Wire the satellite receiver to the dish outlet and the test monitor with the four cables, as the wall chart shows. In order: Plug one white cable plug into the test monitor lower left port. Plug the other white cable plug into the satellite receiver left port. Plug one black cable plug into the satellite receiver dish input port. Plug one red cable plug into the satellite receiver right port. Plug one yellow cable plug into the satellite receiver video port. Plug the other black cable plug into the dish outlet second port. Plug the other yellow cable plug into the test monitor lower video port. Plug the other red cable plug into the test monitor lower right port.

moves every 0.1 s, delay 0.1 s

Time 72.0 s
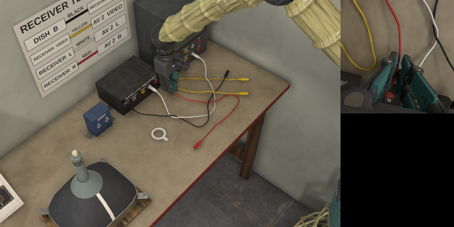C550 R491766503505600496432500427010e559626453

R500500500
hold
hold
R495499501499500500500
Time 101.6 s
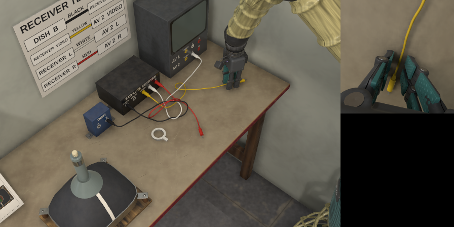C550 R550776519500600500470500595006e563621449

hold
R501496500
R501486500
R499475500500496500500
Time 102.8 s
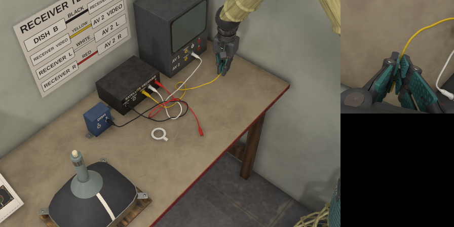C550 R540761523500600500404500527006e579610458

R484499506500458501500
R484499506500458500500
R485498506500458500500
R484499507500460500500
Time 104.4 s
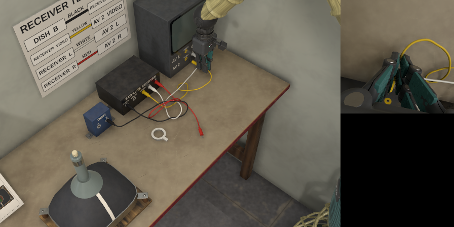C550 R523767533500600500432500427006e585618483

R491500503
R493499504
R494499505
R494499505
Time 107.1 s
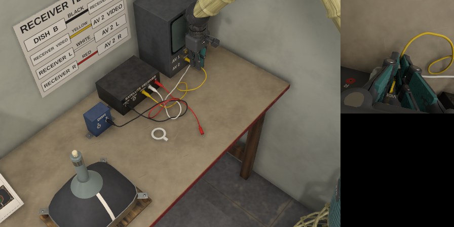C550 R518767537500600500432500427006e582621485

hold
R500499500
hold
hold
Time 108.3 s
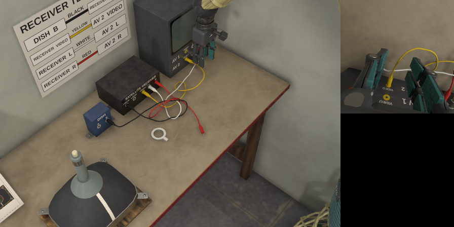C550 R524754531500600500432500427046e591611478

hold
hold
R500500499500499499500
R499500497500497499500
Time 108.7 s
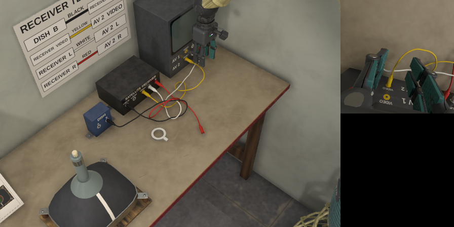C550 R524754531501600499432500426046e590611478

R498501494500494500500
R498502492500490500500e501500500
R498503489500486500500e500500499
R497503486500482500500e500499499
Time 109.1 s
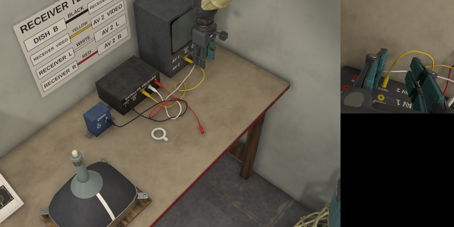C550 R523755528501600500441500419046e590611478

R497503483499479499500e500499499
R497504480499476499500e500500499
R496506478500473500500e500500499
R496505476499471500500e500499499
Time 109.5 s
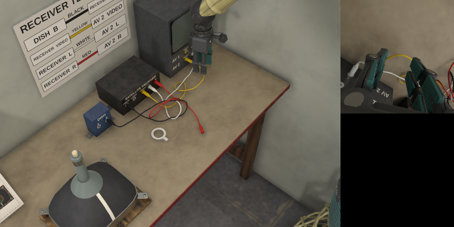C550 R521757521502600499472500404046e590611477

R496504475499469500500e500499500
R496505473499467500500e501499500
R496505472499465500500e501500500
R496504471499464500500e501499499
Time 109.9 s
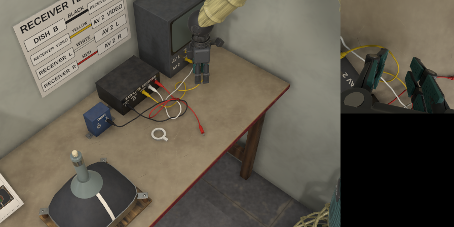C550 R519759509503600499521499402046e590610477

R496503470499463500500e501499499
R497503470499463501500e501499500
R498503471499464501500e501499500
R498502472499465501500e501499500
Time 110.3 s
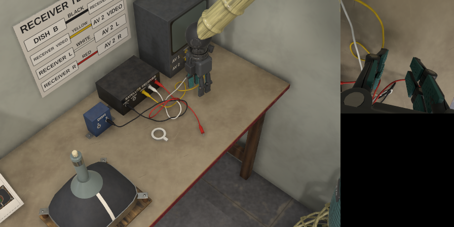C550 R518761496503600500570498429046e590610476

R498502472499466500500e501500500
R498501473499467501500e501500500
R498501475499469501500e501500500
R500501477499472501500e501500501
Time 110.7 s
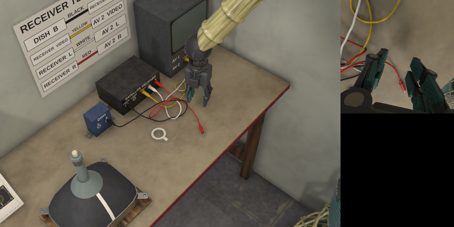C550 R516762483502600500598498479046e590610475

R500501479499474501500e501500501
R499500482500477501500e501499501
R500500485500481501500e501500501
R500500487499485500500e501500501
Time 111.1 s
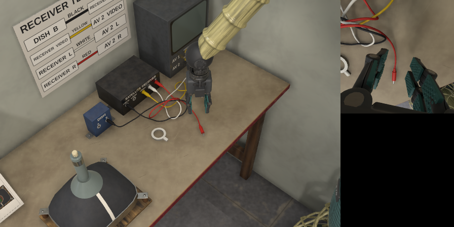C550 R516762475500600500599500514046e591609475

R500499490500488500500e501500500
R500499494500492501500e501499500
R500500496500496501500
hold
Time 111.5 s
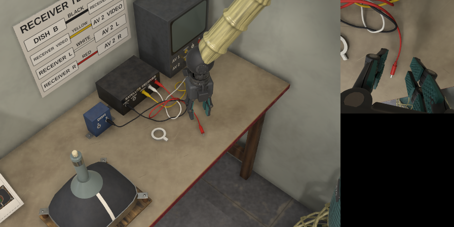C550 R516762472500600500596500527046e591609474

hold
hold
R501511502499500499487
R500523503499501499479
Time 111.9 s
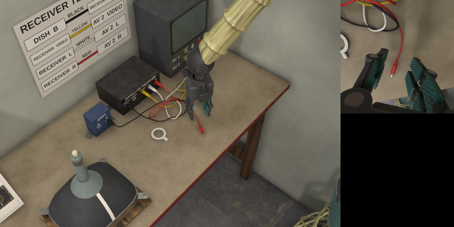C550 R516764472500600500596500527046e589610475

R499528503
R500525502
R501518501
R500513500
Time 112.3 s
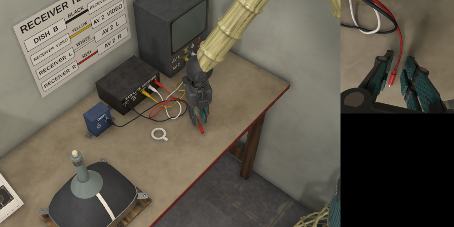C550 R516775473501600499596500527025e582616477

hold
hold
R500502500
hold
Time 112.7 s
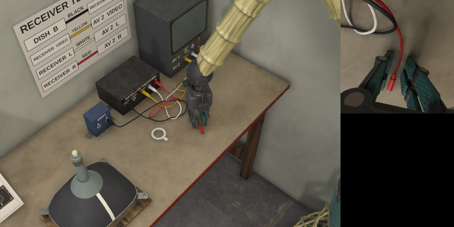C550 R516776473500600500596500527025e581616476

R500501500500500500490
R500501500500500500490
R500501500500500500481
hold
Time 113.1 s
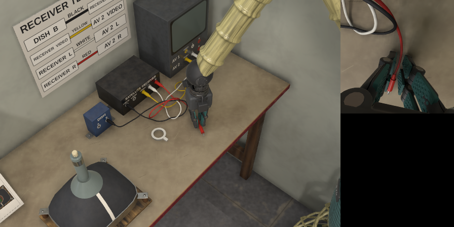C550 R516776473500600500596500527008e581616476

hold
hold
R500499500
R500489500
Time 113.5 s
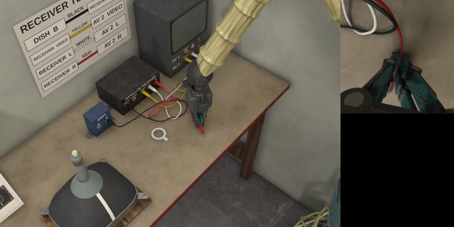C550 R516776473500600500596500527006e581616476

R500477500500501500500
R502463503500504500500
R503457509500510500500
R507467522499523499500
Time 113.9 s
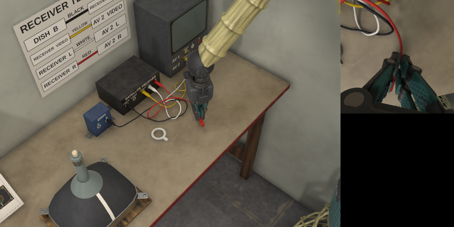C550 R517762475500600500598500519006e592609476

R511483534499535499500
R513495540500541499500e506492489
R514499541500543499500e499495486
R514499540501543500500e498496489
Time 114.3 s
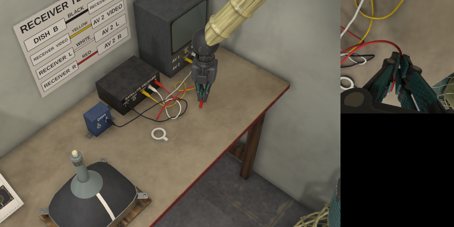C550 R522758491500600498592499461006e596606473

R514499540501543500500e496498491
R514499541501542499500e494500491
R513499541500542499500e492502492
R513499540500543500500e490502493
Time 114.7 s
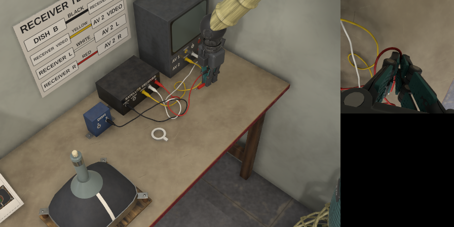C550 R529757509499600498549499413006e594606471

R514499540501543500500e488504494
R514499541501542499500e486506494
R513499541501542499500
R513500541501542500500
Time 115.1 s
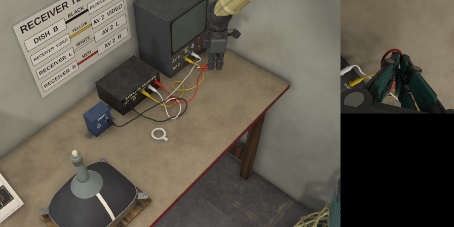C550 R535757527499600499485499401006e589608469

R513501539501541500500
R509507536501536500500
R503514532501528499500
R498519522500516499500
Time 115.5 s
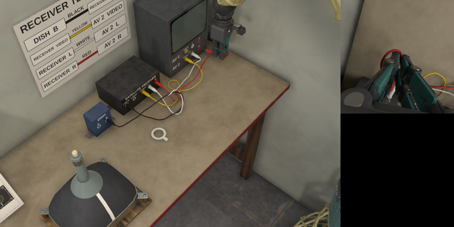C550 R539761545499600500434500425006e581614471

R495519512500506500500
R495514506
R496510503
hold
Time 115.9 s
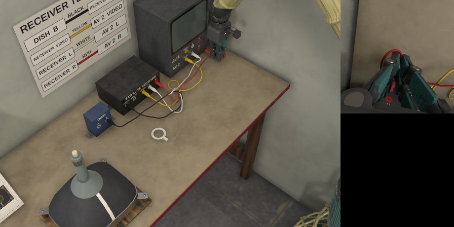C550 R537767548499600500432500426006e577620476

hold
hold
hold
hold
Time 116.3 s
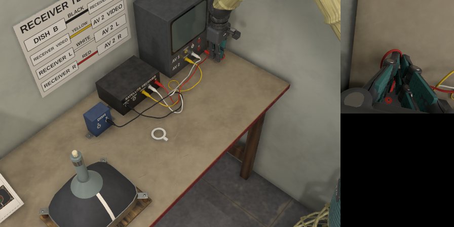C550 R537767547499600500432500426006e577620476

hold
hold
hold
hold
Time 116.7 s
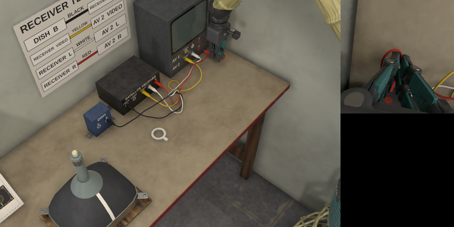C550 R537767547499600500432500426006e577620476

hold
hold
hold
R498501500499500498500
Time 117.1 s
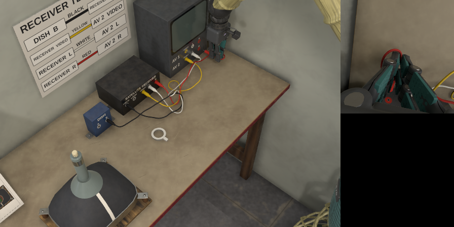C550 R537767547499600500432500426006e577620476

R495501500498499496500
R494502501497499496500
R494501502497499496500
R495501503498499498500e491508501
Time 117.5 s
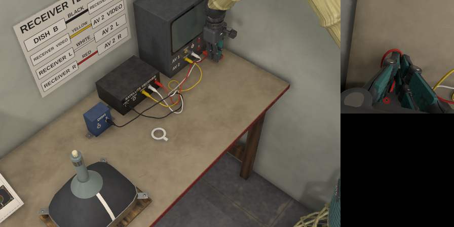C550 R535768548505600496434500425006e572624476

R494500504
R494499504
R494499505
R496500504500500500500
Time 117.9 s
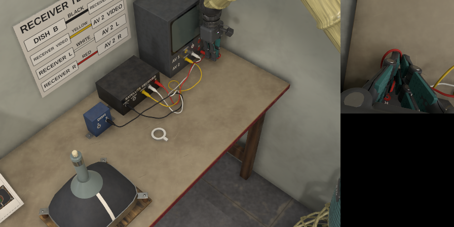C550 R533768549506600495434500425006e570626477

hold
hold
R501500499
R506500495
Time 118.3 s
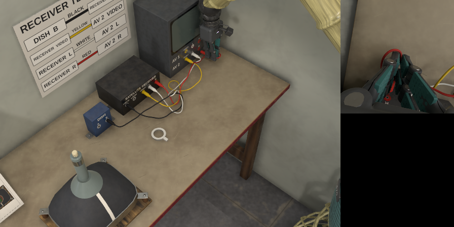C550 R533768549506600495434500425006e570625477

R511500493
R511499494
R507499497
hold
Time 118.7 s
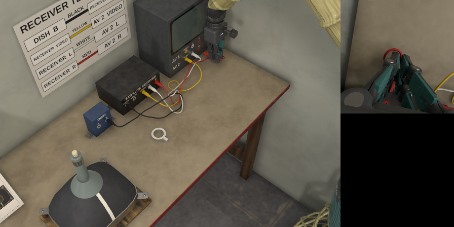C550 R537768547505600495434500425006e573623476

hold
hold
hold
hold
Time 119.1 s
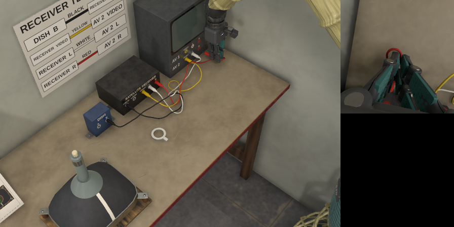C550 R537768547505600495434500425006e573623476

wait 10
R495499501
R491499502
R491500503
R493500504
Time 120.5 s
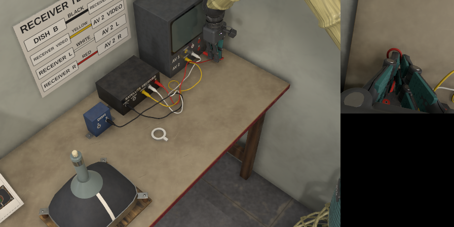C550 R534768548506600495434500425006e571624477

R494499505
R494499505
R496500504
hold
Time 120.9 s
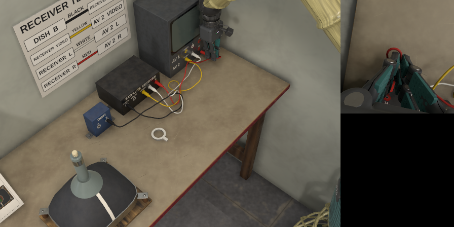C550 R533768549506600494434500425006e570626478

hold
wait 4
R496500502
R497500502
R498500501
